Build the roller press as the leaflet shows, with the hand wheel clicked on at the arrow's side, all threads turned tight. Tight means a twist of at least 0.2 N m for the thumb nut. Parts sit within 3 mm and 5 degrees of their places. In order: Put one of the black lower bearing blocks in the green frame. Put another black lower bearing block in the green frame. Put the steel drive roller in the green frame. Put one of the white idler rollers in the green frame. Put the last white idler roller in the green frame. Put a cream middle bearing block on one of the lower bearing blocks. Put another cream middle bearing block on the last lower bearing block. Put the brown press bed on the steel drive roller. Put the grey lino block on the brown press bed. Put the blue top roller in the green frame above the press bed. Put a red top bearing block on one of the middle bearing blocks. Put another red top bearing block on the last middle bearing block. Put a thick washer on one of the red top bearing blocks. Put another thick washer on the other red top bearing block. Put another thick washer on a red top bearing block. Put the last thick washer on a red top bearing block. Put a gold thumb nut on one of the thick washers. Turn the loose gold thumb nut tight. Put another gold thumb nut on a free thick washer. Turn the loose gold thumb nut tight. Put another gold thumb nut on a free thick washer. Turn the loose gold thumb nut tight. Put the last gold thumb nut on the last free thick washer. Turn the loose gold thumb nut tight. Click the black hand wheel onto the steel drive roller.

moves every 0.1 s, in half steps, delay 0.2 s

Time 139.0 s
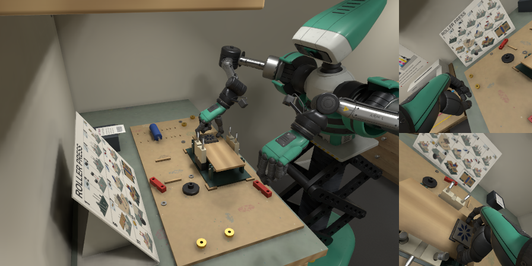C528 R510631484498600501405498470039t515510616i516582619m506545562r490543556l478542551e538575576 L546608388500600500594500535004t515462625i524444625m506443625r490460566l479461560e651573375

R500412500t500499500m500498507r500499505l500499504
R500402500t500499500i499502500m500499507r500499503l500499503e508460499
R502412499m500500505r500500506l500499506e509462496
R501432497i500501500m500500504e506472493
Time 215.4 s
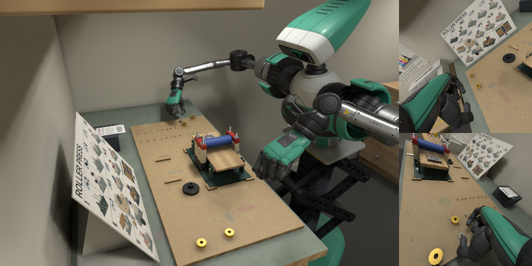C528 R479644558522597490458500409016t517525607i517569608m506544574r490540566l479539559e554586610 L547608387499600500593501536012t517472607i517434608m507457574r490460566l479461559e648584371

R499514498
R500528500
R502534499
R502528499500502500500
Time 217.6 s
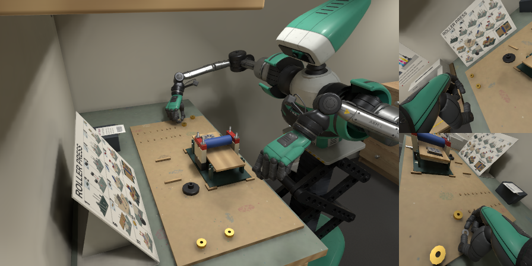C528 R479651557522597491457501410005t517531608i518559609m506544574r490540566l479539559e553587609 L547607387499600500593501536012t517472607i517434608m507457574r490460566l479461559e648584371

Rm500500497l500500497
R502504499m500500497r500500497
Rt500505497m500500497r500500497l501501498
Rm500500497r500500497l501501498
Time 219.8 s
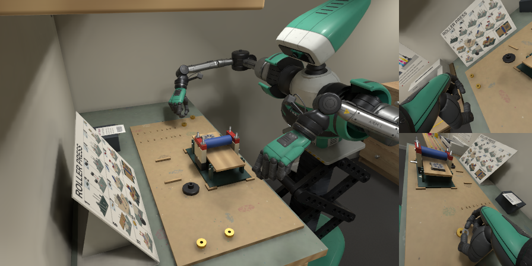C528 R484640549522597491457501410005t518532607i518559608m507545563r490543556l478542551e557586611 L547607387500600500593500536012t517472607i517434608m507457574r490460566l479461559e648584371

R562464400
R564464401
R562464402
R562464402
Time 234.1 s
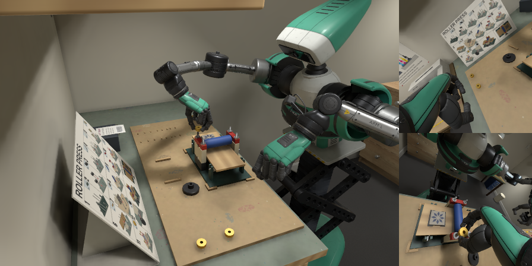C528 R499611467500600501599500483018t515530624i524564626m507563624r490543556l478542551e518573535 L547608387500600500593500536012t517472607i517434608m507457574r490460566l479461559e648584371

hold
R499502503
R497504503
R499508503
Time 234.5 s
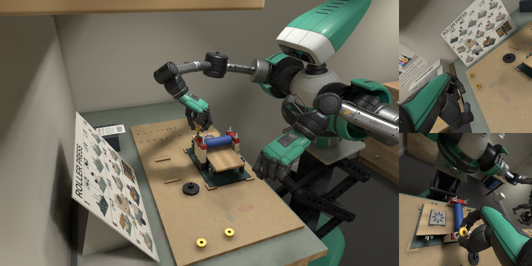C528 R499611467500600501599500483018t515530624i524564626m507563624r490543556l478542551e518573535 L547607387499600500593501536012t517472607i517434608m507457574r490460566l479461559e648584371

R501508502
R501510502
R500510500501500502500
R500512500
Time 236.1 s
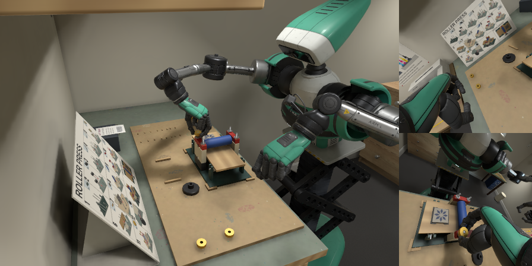C528 R499616467499600501598501483018t515530624i524564626m506563626r490543556l478542551e517576536 L547607387499600500593501536012t517472607i517434608m507457574r490460566l479461559e648584371

R501500502499590498500t502524491i498486495m500490495e498498597
R502500504497612499500
R502498504498612501500t504527489i497484494m500489495l501500500
R503498501498612501500t505528489i497484494m500488495e522480604
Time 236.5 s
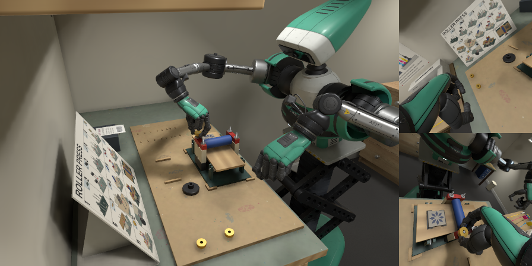C528 R499616467499600502589501454017t514531624i524563625m506562625r490543556l478542551e517576545 L547608387499600500593500536012t517472607i517434608m507457574r490460566l479461559e648584371

R502498499498612501500t506527489
R502498499498608501500e529460568
R502500499498602501500t507525491i497486495m500489496e532440545
R502500499498598501500t507523491
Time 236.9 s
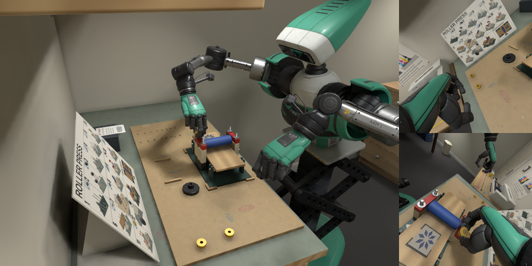C528 R499616468499600502529502404016t512532624i525563625m506563625r490543556l478542551e520572566 L547607387499600500593501536012t517472607i517434608m507457574r490460566l479461559e648584371

R502498499498596501500t507522492i497487495m499490496l500500499
R502500499498580501500t504514496i498492498m499494498e519444488
R502500499501544502500t500503500i500498500m500499500l500500501
Rt499499500i500501500m501501500l500500501
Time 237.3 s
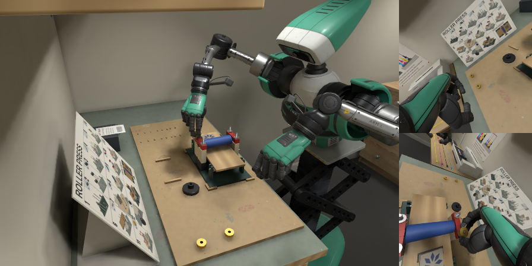C528 R499616468500600501467501405016t513531624i524563625m507563625r490543556l478542551e526560572 L547607387499600500593501536012t517472607i517434608m507457574r490460566l479461559e648584371

Rt500499500i500501500m501502500
Rt500499499i500502499m500502499
R500500500500498500500t500498500i500502500m500502500
R500500500500484500500t501495500i500505500m500505500r500499502l501499502
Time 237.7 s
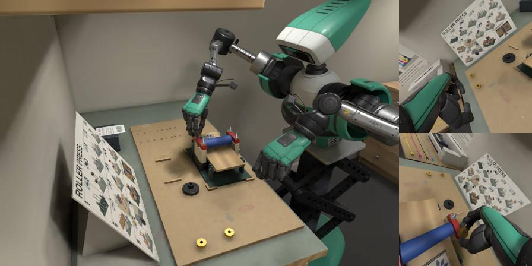C528 R499616467500600501443500418021t512529624i524565626m507565625r490543556l478542552e527555570 L547607387500600500593500536012t517472607i517434608m507457574r490460566l479461559e648584371

R500498500500452500500t502495500r500497504
R500498500500424500500t502497500i499503500m500503500r500498506l501498505e479564513
R498498501500408500500t502499500r500499504e470594500
R497500503499400498500l500500503
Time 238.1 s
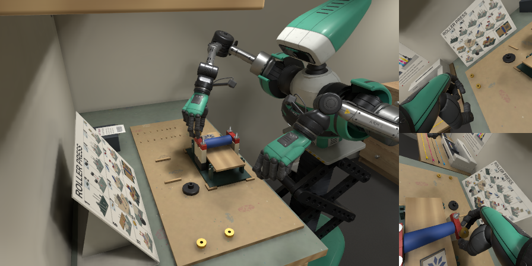C528 R499616467500600501455501411029t513525624i524569625m507569625r490542558l478541553e527558571 L547607387499600500593501536012t517472607i517434608m507457574r490460566l479461559e648584371

R497500503499394498500r500500502l500500502
R498498501499392498500r500500502e473532431
R500500500500392500500r500500502l500500502
R499498498500390500500r500500502
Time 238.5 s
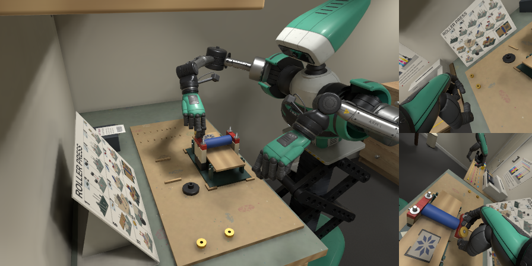C528 R499616468499600501532501405030t515524624i524570625m506570625r490540563l478540557e520574567 L547607387499600500593501536012t517472607i517434608m507457574r490460566l479461559e648584371

R499500498502390499500r500500502l501500501e487508388
R499500498502394499500e497490386
R502498499502426499500
R502496499502466499500l500499500
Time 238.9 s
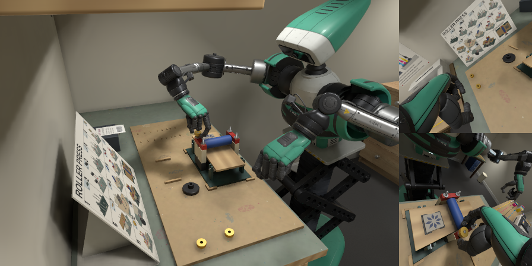C528 R499616468499600500585501447030t515524624i523570625m506570625r490540565l478540559e517578548 L547607387499600500593501536012t517472607i517434608m507457574r490460566l479461559e648584371

hold
hold
R519502505
R535502507
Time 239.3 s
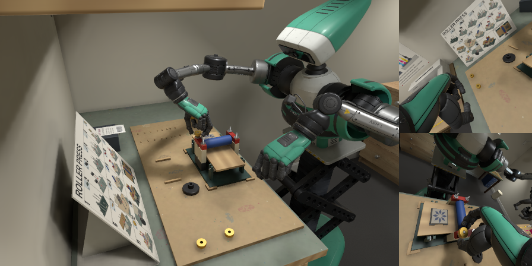C528 R499616468500600500597500478030t515524624i523570625m506570625r490540566l479539559e517576538 L547607387499600500593501536012t517472607i517434608m507457574r490460566l479461559e648584371

R537500506
R532500504
R527500497t501510499e499496509
R525500487t500513499e502492499
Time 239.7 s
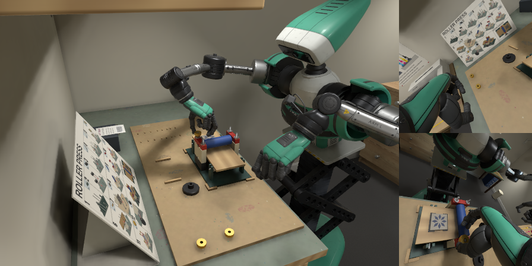C528 R504616469499600501597501477039t515516625i523570625m506570625r490540566l478539559e517577542 L547607387500600500593500536012t517472607i517434608m507457574r490460566l479461559e648584371

R517500478t497514499
R510500472t494513498
R499500472t491509498
R490500476t489503499
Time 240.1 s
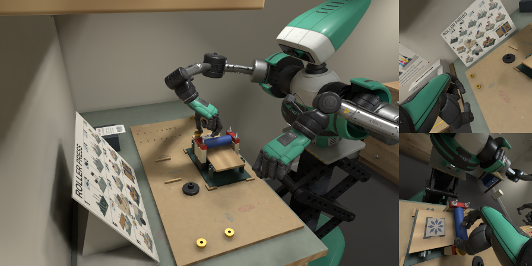C528 R508616467500600501597500477030t523525625i523570625m506570625r490540566l478539559e517576543 L547607388499600500593501536012t517472607i517434608m507457574r490460566l479461559e648584371

R481500486t494498500
R478500494t497495501
R478500505t499494501
R481500512t501492502
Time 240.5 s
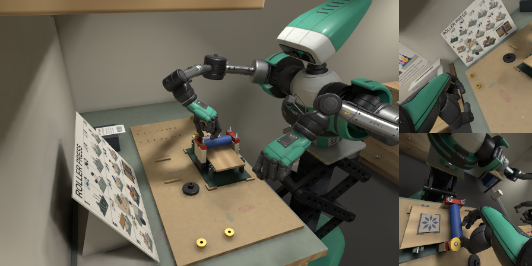C528 R506616463500600501597500477022t512533623i523570625m506570625r490540566l478539559e517576538 L547608387500600500593500536012t517472607i517434608m507457574r490460566l479461559e648584371

R484502520t503491502
R490502524t505490502
R501502528t508491502
R512500528t512494502
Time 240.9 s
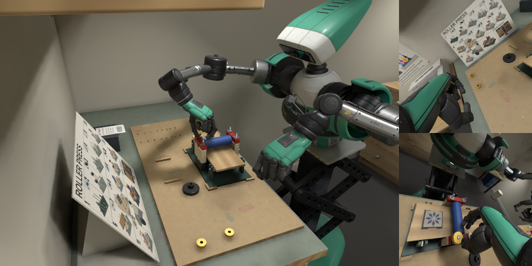C528 R503616464500600500598500478025t507529623i523570625m506570625r490540566l478539559e517576537 L547607387499600500593501536012t517472607i517434608m507457574r490460566l479461559e648584371

R519500520t514500501
R525500509t512506500
R525500498t507509499
R521500489t502510499e500494500
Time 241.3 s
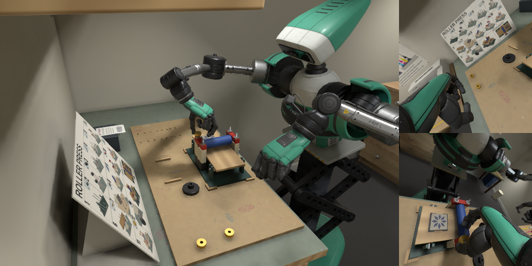C528 R504617469500600501597500477040t517514625i523570625m506570625r490540566l478539559e517577542 L546607387500600500593500536012t517472607i517434608m507457574r490460566l479461559e648584371

R514500481t498509499
R508500477t496509499
R499498477
R491500478t492502500
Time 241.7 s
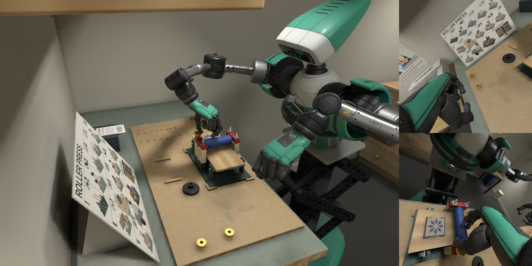C528 R508617467500600501597500477031t525524624i523570625m506570625r490540566l478539559e517576543 L547607387499600500593501536012t517472607i517434608m507457574r490460566l479461559e648584371

R482500484t491498500
R475502491t489494501
R473502503t489491501
R475502513t492487502
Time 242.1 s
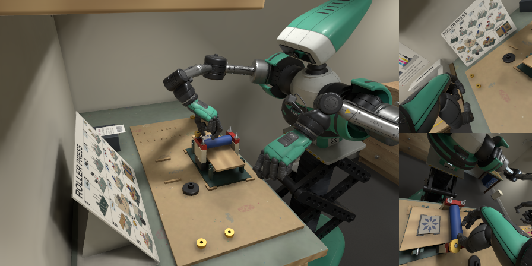C528 R506616463500600501597500477020t520535622i523570625m506570625r490540566l478539559e517576538 L547607387499600500593501536012t517472607i517434608m507457574r490460566l479461559e648584371

R481502521t496485502
R489502524t501485503
R500502526t505487502
R510502524t509493502
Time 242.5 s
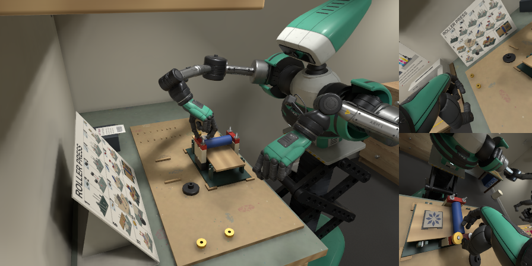C528 R503616464500600500597500478025t507529622i523570625m506570625r490540566l478539559e517577537 L547608387499600500593501536012t517472607i517434608m507457574r490460566l479461559e648584371

R517500519t511499501e500492526
R522500510t511504501e500494520
R523500499t509509500
R522500491t506512500
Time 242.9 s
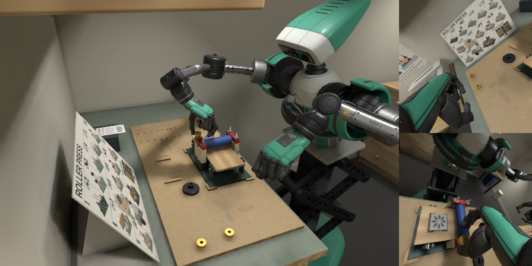C528 R504617469500600500597500477043t512512625i523570625m506570625r490540566l478539559e517577542 L546607387500600500593500536012t517472607i517434608m507457574r490460566l479461559e648584371

R516498482t502515499
R510498476t498516498
R500498474t495513498
R492500475t493509499
